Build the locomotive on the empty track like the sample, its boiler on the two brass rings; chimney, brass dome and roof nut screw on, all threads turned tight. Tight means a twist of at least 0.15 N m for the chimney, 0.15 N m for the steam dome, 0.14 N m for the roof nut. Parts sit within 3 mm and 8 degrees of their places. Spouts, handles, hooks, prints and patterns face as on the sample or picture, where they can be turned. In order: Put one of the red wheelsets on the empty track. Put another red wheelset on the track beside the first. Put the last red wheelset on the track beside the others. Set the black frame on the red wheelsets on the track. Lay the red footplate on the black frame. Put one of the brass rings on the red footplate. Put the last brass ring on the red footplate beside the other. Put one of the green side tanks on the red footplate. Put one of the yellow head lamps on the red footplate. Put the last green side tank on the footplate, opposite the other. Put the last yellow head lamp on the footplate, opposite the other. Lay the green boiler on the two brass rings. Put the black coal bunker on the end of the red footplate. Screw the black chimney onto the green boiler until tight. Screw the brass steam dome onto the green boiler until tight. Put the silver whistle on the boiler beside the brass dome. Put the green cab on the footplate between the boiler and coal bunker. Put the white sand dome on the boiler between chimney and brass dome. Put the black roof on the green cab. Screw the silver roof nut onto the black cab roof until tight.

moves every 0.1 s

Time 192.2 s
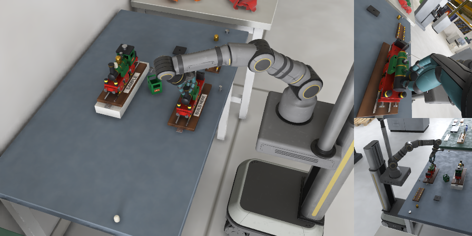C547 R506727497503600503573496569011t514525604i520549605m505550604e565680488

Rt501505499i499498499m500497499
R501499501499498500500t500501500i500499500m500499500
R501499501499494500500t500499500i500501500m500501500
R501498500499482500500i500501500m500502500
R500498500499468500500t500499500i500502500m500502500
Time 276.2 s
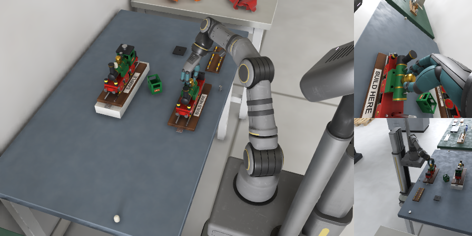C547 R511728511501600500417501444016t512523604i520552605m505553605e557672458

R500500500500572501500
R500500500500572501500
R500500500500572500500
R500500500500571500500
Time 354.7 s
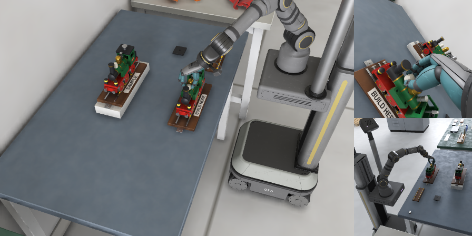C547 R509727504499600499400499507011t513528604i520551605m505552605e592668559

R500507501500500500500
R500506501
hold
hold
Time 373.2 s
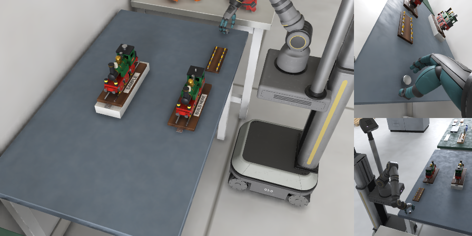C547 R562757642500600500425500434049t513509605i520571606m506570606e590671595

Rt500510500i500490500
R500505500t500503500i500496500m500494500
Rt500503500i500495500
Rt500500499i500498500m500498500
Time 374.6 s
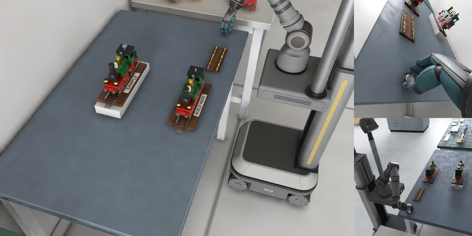C547 R562759642500600500425500434017t513522604i520552605m506553605e589672595

Rt500501500i500499500m500499500
Rt500507499i500498499m500497499
Rt501513497i499496498m500494498
Rt501508498i499497499m500496498
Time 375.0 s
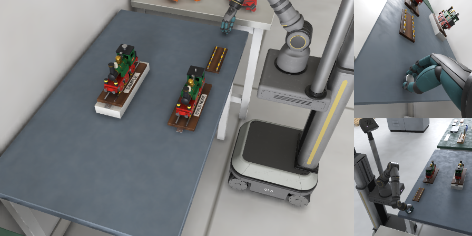C547 R562759642500600500425500434016t513523604i520551605m506552605e589672595

R499494499t501508498
R499485498t501509498i499496499m500496498
R495477487500498500500
R490475469500495500500m499495498
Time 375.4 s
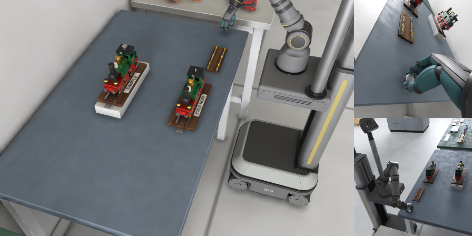C547 R562755641500600500425500434015t513523604i520551605m506552605e590670594

R485475452500491500500i499495498
R483476442500486500500t501510497e526477466
R482477437500482500500m500495498
R481478435499480500500t501511497i499495498
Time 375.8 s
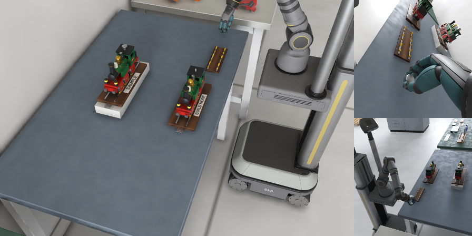C547 R556748625500600501434501425015t513524604i520551605m505552605e598663584

R481478435499480500500t501512497i499494498m500494498
R481478435499480500500
R481477435499480500500
R481478435500479500500
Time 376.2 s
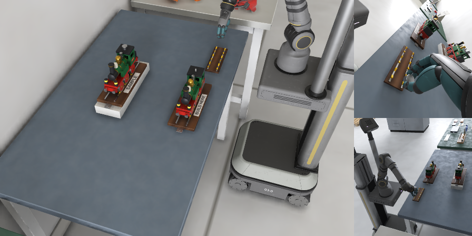C547 R551742607500600500450500413015t513524604i520551605m505551605e608658578

R480477435500479500500
R480477436500480500500
R480477435499480500500
R481478435499480500500
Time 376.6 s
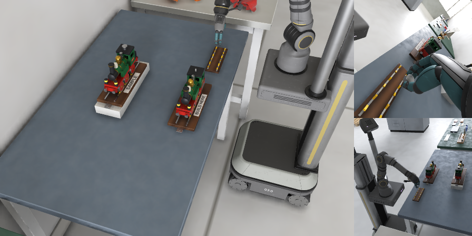C547 R544734584500600501473501404015t513524604i520551605m505551605e612657576

R481478435499480500500
R481478435499479500500
R481478435499479500500e484506481
R481478435499480500500e480508478
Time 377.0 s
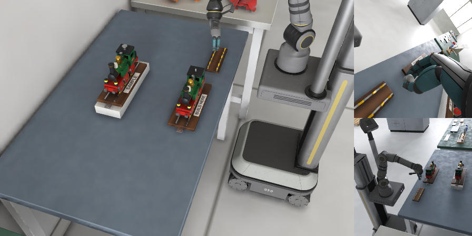C547 R538727563500600500496500400015t513524604i520551605m505551605e609658572

R481478436499481500500
R482479438499482500500
R484481445499486500500
R487485456499491500500
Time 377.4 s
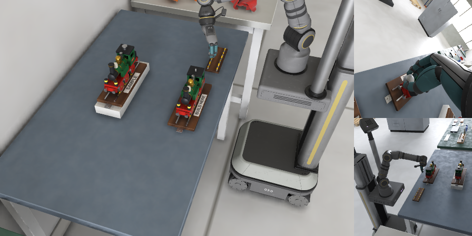C547 R532720543501600500516500401015t513524604i520551605m505551605e602661565

R491489470t500512496
R495494484500498501500
hold
hold
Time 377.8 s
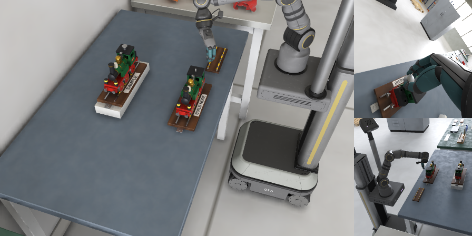C547 R530717535500600500520500402015t513524604i520551605m505552605e599663562

hold
R500499501499500500500
hold
hold
B501501500
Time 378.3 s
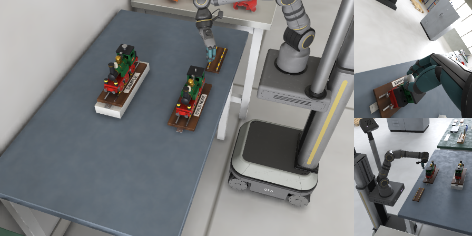C547 R530717535500600500520500402015t513524604i520551605m505552605e599663562

B506508500
B515519499
B523528499
B524530499
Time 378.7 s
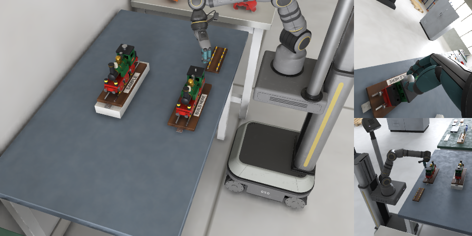C547 R523717531500600499519500402015t513524604i520551605m505552605e592663558

B518523499
B508511500
hold
hold
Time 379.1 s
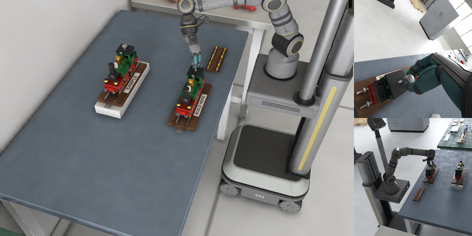C547 R516717526500600500519500402015t513524604i520551605m505552605e585663553

hold
hold
hold
hold
R500502501
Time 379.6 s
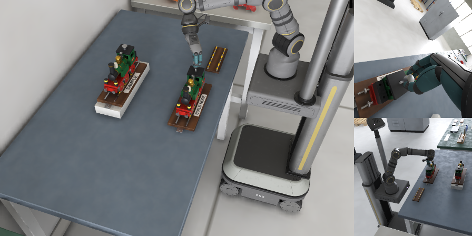C547 R516717526500600500519500402015t513524604i520551605m505552605e586663553

R501505501
R501507501
R501508501500501500500
R500508501
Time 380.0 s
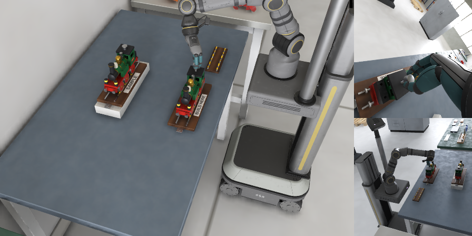C547 R516719526500600500519500402015t513524604i520551605m505552605e586663553

R500507501
R500506501
R500505501500500501500
R500506501
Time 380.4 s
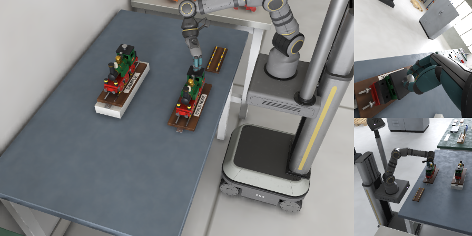C547 R516722526500600500519500402015t513524604i520551605m505552605e585663553

R500506501
R500505501
hold
hold
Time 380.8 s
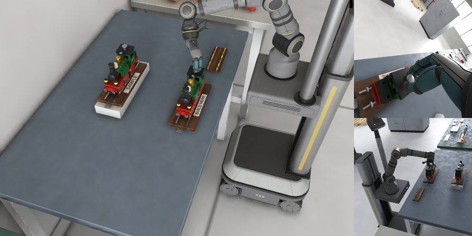C547 R516724526499600500519500402015t513524604i520551605m505552605e585663553

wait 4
R500499501
Rt501512497m500493497
hold
hold
R500499501500514500500
R500499501500529500500
